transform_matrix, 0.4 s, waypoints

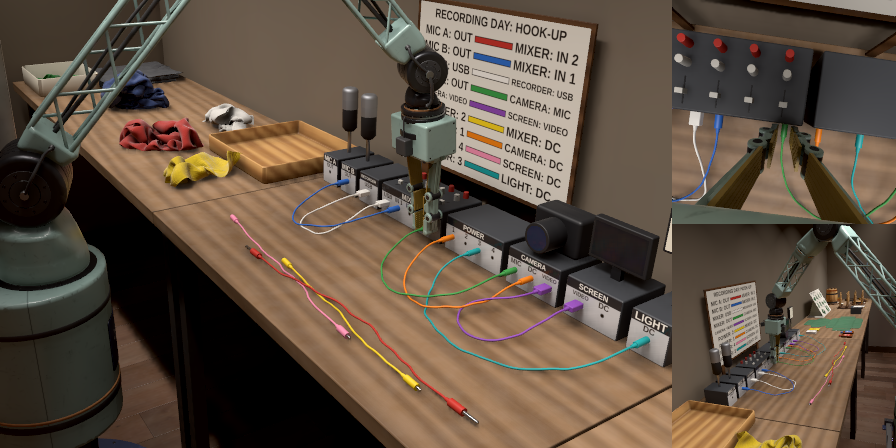R 813 -87 55, 10 3 -99, 22 -98 -1, 24. Base. Camera 106 -1404 686, 33 86 -40, 94 -35 1
matrix: 0.971 0.217 0.097 0.813 0.215 -0.976 0.028 -0.087 0.101 -0.006 -0.995 0.055; gripper: 0.024
base: 0.000 0.000 0.000

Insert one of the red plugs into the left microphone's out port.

matrix: 0.937 0.338 0.095 0.779 0.335 -0.941 0.039 -0.086 0.102 -0.005 -0.995 0.097; gripper: 0.027
